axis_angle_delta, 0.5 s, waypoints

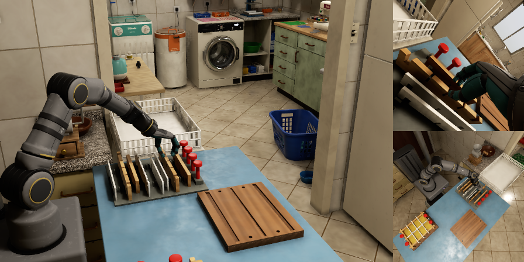R 498 318 89, 8 -1 -100, 100 -1 8, 22, tips 13 22 105, 20 57 105, 5 57 105. Base. Camera 190 -1015 752, 28 88 -39, 95 -31 -2

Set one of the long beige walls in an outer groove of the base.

position: 0.1 -0.4 -2.9; rotation: 0.77 -0.64 0.08 0.3; gripper: 2.2; thumb: 0.0 0.0 0.0; index: 0.0 0.0 0.0; middle: 0.0 0.0 0.0
base: 0.0 0.0 0.0
